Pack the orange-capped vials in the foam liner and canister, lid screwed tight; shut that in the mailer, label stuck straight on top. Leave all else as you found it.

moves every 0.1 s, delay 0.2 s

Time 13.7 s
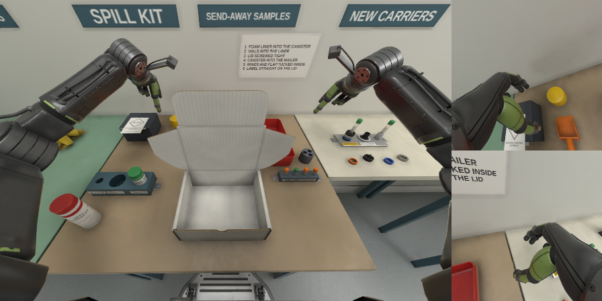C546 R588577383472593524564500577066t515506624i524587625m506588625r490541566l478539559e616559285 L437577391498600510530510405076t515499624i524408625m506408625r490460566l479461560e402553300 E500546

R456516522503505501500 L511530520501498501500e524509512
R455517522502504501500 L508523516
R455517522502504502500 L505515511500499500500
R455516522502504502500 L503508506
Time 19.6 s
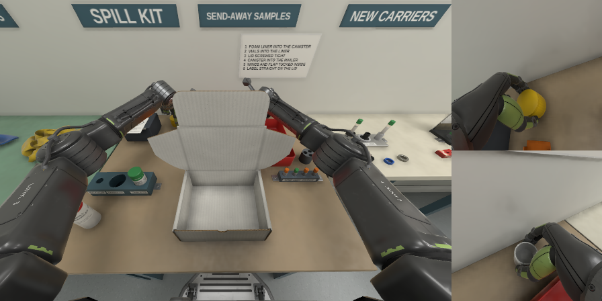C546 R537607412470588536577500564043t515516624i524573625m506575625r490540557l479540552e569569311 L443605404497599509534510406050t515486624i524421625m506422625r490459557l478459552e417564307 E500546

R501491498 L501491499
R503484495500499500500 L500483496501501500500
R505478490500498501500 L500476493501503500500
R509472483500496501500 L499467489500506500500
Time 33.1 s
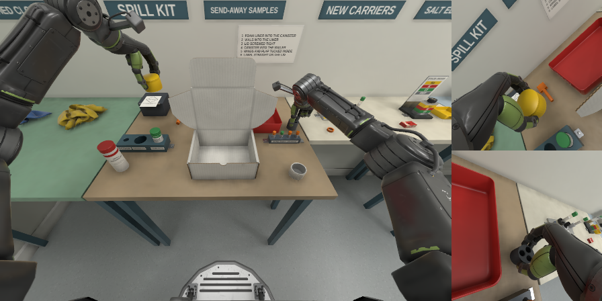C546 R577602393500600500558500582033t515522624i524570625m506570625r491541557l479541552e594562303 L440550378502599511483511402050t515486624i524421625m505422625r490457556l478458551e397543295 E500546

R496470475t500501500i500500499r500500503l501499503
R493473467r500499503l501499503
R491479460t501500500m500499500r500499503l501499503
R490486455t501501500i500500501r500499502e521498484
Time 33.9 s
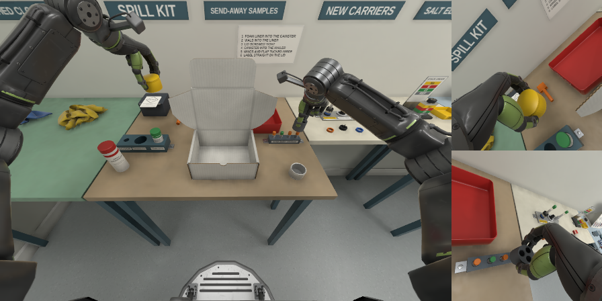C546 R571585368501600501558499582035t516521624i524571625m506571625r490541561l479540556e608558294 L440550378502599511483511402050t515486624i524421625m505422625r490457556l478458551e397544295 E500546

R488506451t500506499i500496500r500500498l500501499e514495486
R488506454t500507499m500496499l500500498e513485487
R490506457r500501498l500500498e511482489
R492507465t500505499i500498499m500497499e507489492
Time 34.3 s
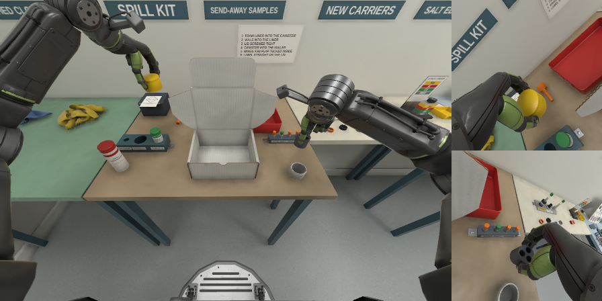C546 R566587346501600501558499582034t516522624i523570625m506570625r490541560l478541554e615557287 L440550379502599511483511402050t515486624i524421625m505422625r490457556l478458551e397543296 E500546

R493507474t500504500i500499500m500498500r500500501l501500500e504495496
R496506485t500503500l501500502e502495497 Le500498500
R498505493t500502500m500499500r500499502e502494498
R499503496i500499500r500499502l500499503e502499499
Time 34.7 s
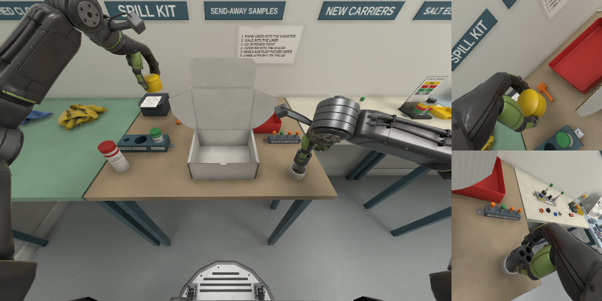C546 R563590332501600501558499582033t515522624i524570625m506570625r490542558l478541552e619553283 L440550379502599511483511402050t515486624i524421625m505422625r490457556l478458551e397543296 E500546

Rt500501500r500499503e500500500
Rl500499502
Rr500500502
Ri500500499l501500501
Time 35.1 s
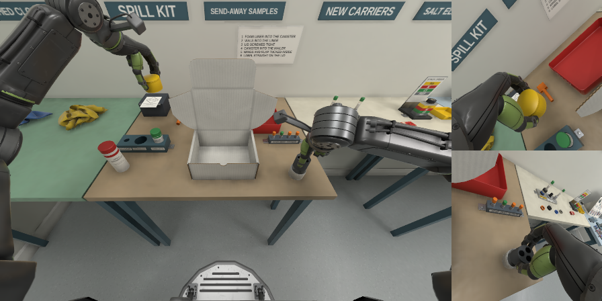C546 R562592329500600500558500582034t515521625i524570626m506570626r490541561l478540556e619552283 L440551379502599511483511402050t515486624i524421625m505422625r490457556l478458551e396543296 E500546

R500499500r500500501
R500500500r500500501l500500501
R500502499l500500501
R500503499
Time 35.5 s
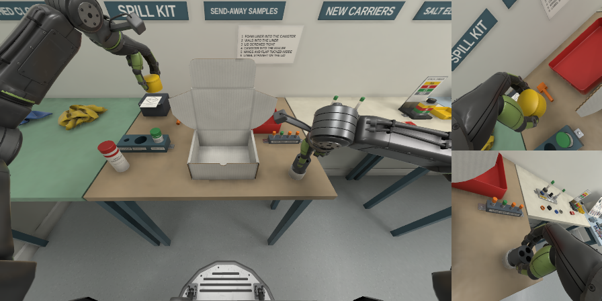C546 R562592329500600500558500582035t515521625i524570625m506570626r490541563l479539557e619551283 L440551379502599511483511402050t515486624i524421625m505422625r490457556l478458551e396543296 E500546

R500504499
R501505499
R501505499 Lt501482497i498509499m501508498
R500504499
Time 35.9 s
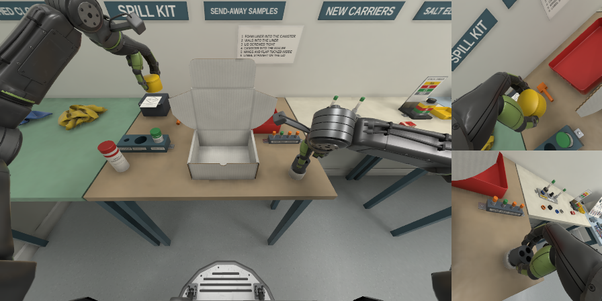C546 R562594329500600500558500582035t515521625i524571625m506570626r490541564l479539558e619552283 L440551379502599511483511402050t515486624i524421625m505422625r490457556l478458551e396543296 E500546

R500503499r500500501
R500502499t500501500m500499500
Rm500499500r499500500
Rt500499500i500501500m500501500r500500499
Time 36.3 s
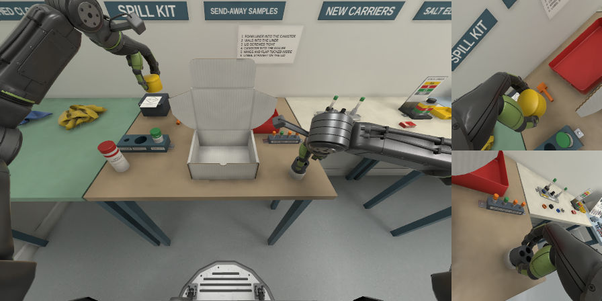C546 R562596329500600500558500582035t515521625i524571625m506571626r490541564l479539558e619553282 L440551379502599511483511402050t515486624i523421625m506422625r490457556l478458551e396543296 E500546

Rt500497500i500504500m500503500
Rt500495500i500506500m500505500
Rt500495500m500507500r500500501l500500501
Ri500504501r500500502
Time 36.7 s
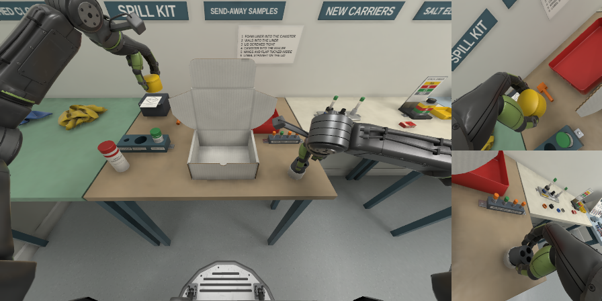C546 R562596329500600500558500582037t515520625i524571625m506571626r490541564l479539558e619553282 L440551379502599511483511402050t515486624i523421625m506422625r490457556l478458551e396543296 E500546

Rt500499499
Ri500501500
hold
hold
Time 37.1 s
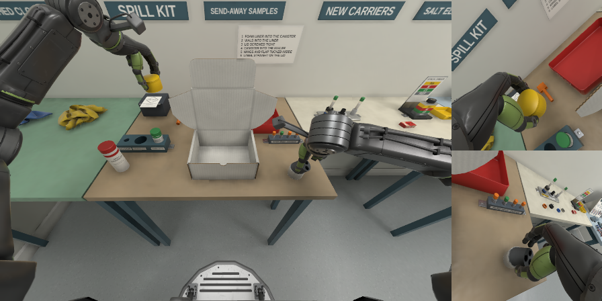C546 R562596329500600500558500582049t515515625i524578626m506579626r490541565l478539559e619553282 L440551379502599511483511402050t515486624i523421625m506422625r490457556l478458551e396543296 E500546

R500496499
R500493499
R501490499m500499499
R501489499
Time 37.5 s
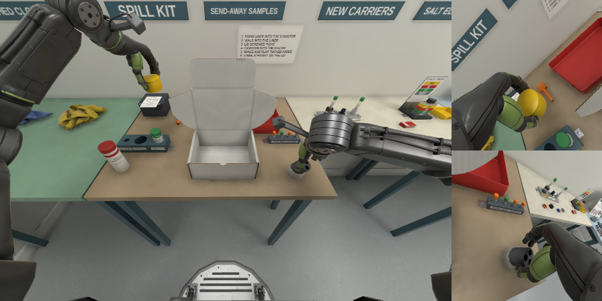C546 R562596329500600500558500582049t515515624i524578625m506579626r490541566l478539559e619553282 L440551379502599511483511402050t515486624i523421625m506422625r490457556l478458551e396543296 E500546

R502490499
R501492499500500501500
R501495499
hold
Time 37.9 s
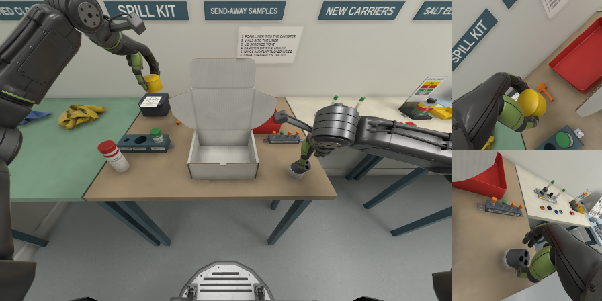C546 R563592329500600500558500582048t515515624i524578625m506578625r490541566l478539559e619552282 L440551379502599511483511402050t515486624i523421625m506422625r490457556l478458551e397543296 E500546

hold
Rt500505500i500495500m500496500
hold
Ri500495500m500496500
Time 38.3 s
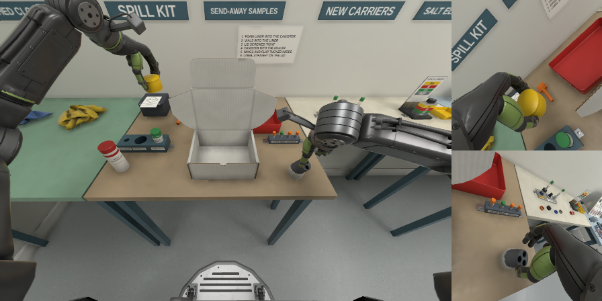C546 R563591329499600500558501582048t515515624i524578625m506578625r490541566l478539559e620551282 L440551379502599511483511402050t515486624i523421625m506422625r490457556l478458551e396543296 E500546

Rt500504500i500495500m500496500
Ri500496500m500496500
Rt500503500i500496500m500496500
Rt500503500i500496500m500496500
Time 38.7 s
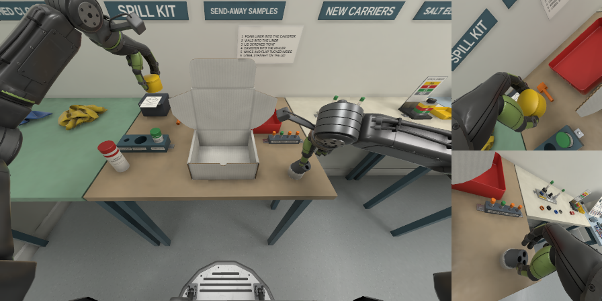C546 R563591329499600500558501582036t515521624i524571625m506572625r490541566l478539559e620551282 L440551379502599511483511402050t515486624i523421625m506422625r490457556l478458551e396543296 E500546

Rt500503500i500496500m500496500
Rt500503500i500496500m500496500
Rt500503500i500496500m500496500
Rt500504500i500496500m500496500
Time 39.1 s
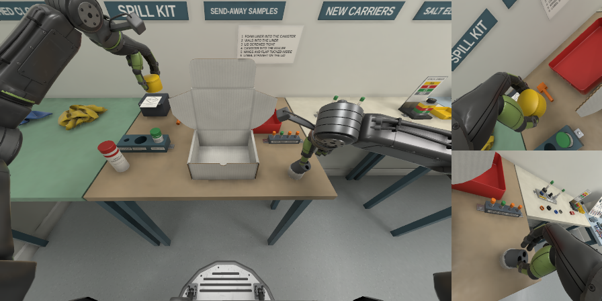C546 R563591329499600500558501582028t515524624i524566625m506567625r490541566l478539559e620551282 L440551379502599511483511402050t515486624i523421625m506422625r490457556l478458551e396543296 E500546

Ri500495500m500496500
Rt500498500i500495500m500496500
Ri500495500m500496500
Ri500495500m500496500
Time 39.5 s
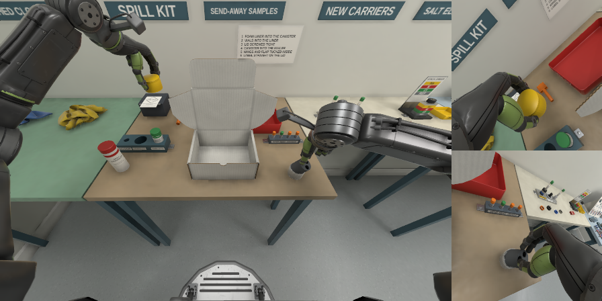C546 R563591329499600500558501582019t516528624i524560625m506562625r490541566l478539559e620551282 L440551379502599511483511402050t515486624i523421625m506422625r490457556l478458551e396543296 E500546

Ri500495500m500496500
Ri499495500m500496500
Ri499495500m500496500
Rm500496500
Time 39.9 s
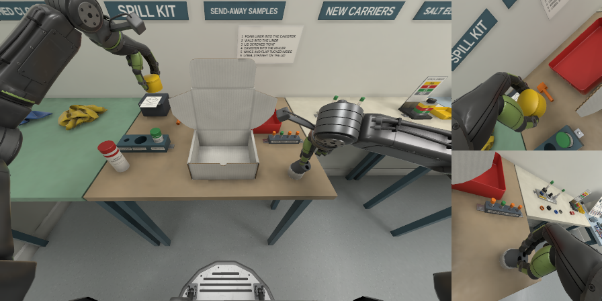C546 R563591329499600500558501582016t515525624i524554626m506557625r490541566l478539559e620551282 L440551379502599511483511402050t515486624i523421625m506422625r490457556l478458551e396543296 E500546

Rm500495500
Rt500506499i500498499m500499499
Rt500506500i501500500m500498500
Rt500506500i500501500
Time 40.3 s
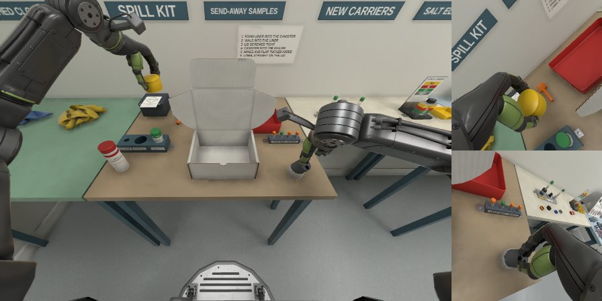C546 R563591329499600500558501582011t515525624i523550626m506552625r490541566l478539559e620551282 L440551379502599511483511402050t515486624i523421625m506422625r490457556l478458551e396543296 E500546

Rt500505501
Rt500505500
Rt499505500
Rt499506500
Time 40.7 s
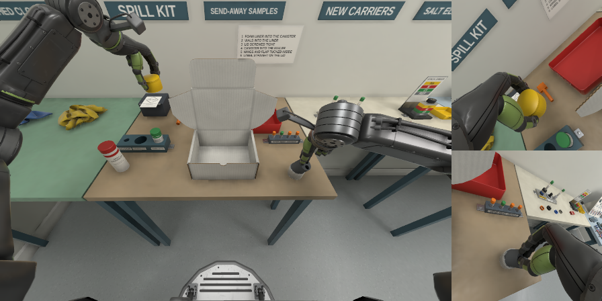C546 R563591329499600500558501582004t516532624i523550625m506551625r490541566l478539559e620551282 L440551379502599511483511402050t515486624i523421625m506422625r490457556l478458551e396543296 E500546

hold
Rt500505500
Rt500505500
Rt501503499i500499499m500498499
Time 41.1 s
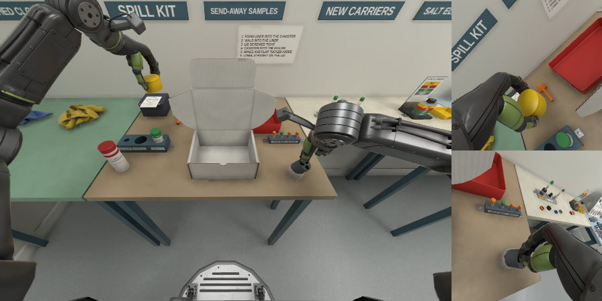C546 R563591329499600500558501582000t515538624i523551625m506551625r490541566l478539559e620551282 L440551379502599511483511402050t515486624i523421625m506422625r490457556l478458551e396543296 E500546

Rt501504498i500498499
R500498499t500495500i501506502m500506501
R500497499t500480501i502522502m501521501
R500495499501500500500t500470501i501531501m500531501
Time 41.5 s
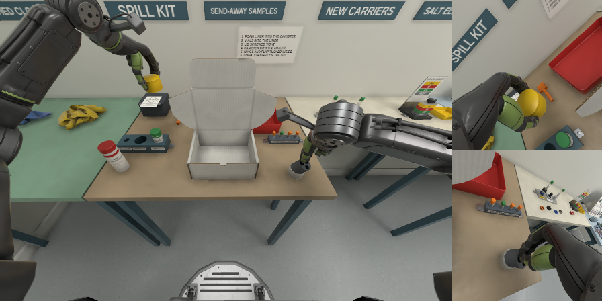C546 R563591329499600500558501582000t515540624i524551625m507550625r490541566l478539559e620551282 L440551379502599511483511402050t515486624i523421625m506422625r490457556l478458551e396543296 E500546

R500494499501500501500t500474500i500521499m499526500
R501495498502500503500i498515498m499516499
R503496497504500505500i499507499
R504498495507500507500
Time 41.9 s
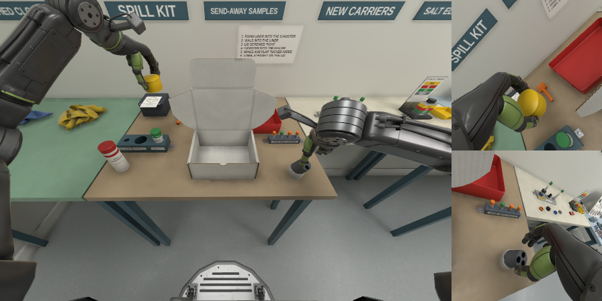C546 R563590329499600501558500582050t515514625i525578627m507579626r490541566l478539559e620551281 L440551379502599511483511402050t515486624i523421625m506422625r490457556l478458551e397543296 E500546

R505499494508500508500
R506500494508499509500
R506500495508499510500
R506500495508500510500
